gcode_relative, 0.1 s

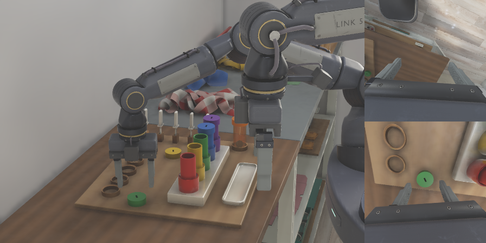R 640 -38 70, -1 -1 -100, -100 -3 1, 65. L 361 382 324, 0 0 -100, 0 100 0, 110. Base. Camera 415 1267 758, 8 -92 -37, -100 -7 -2

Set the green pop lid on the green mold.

T1 G91 G1 X-0.1 Y-0.2 Z-0.7
T2 G91 G1 X-0.3 Y-0.2 Z0.2
